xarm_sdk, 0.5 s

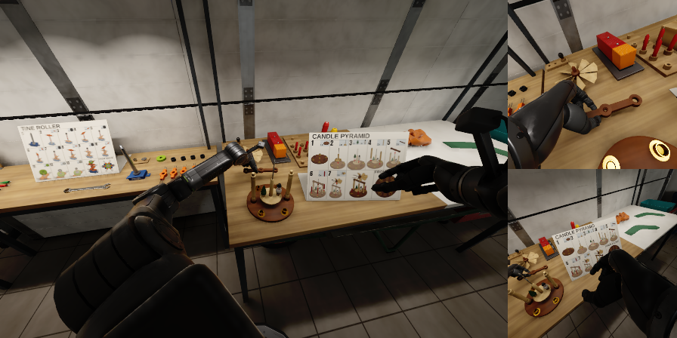R 462 48 334, 0 64 -77, 100 -1 0, 21, tips 15 21 124, 15 72 126, 6 44 75, -10 40 66, -21 39 59. L 529 509 66, 32 -25 -91, -62 -79 0, 5, tips 15 -31 124, 16 -58 125, 7 -45 63, -10 -43 56, -22 -41 51. Base. Head 44 39. Camera 60 62 603, 55 54 -64, 70 -72 -1
right.set_servo_cartesian([462.1, 47.8, 333.7, -180.0, -39.9, 89.6])
right.set_gripper_position(190)
right.move_thumb(15.0, 21.1, 124.2)
right.move_index(15.5, 71.5, 125.7)
right.move_middle(6.3, 43.5, 74.6)
right.move_ring(-9.7, 40.1, 66.5)
right.move_little(-21.4, 39.2, 59.2)
left.set_servo_cartesian([529.0, 508.9, 66.5, 179.8, -24.1, -38.0])
left.set_gripper_position(43)
left.move_thumb(15.3, -31.4, 124.3)
left.move_index(16.1, -57.8, 125.3)
left.move_middle(6.6, -44.8, 62.8)
left.move_ring(-9.9, -42.9, 55.9)
left.move_little(-21.6, -41.5, 51.1)
base.move(0.0, 0.0, 0.0)
head.move(44.0, 39.0)

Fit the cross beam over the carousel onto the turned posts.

right.set_servo_cartesian([461.8, 47.6, 333.9, -180.0, -39.9, 89.7])
right.set_gripper_position(194)
right.move_thumb(14.9, 21.2, 124.2)
right.move_index(15.3, 71.7, 125.7)
right.move_middle(6.3, 43.8, 74.4)
right.move_ring(-9.5, 40.3, 66.1)
right.move_little(-21.2, 39.2, 59.1)
left.set_servo_cartesian([499.2, 461.0, 144.8, 179.6, -25.6, -38.8])
left.set_gripper_position(0)
left.move_thumb(17.3, -43.4, 120.3)
left.move_index(18.1, -46.8, 121.3)
left.move_middle(6.6, -44.8, 62.6)
left.move_ring(-10.0, -43.1, 55.6)
left.move_little(-21.2, -41.5, 51.2)
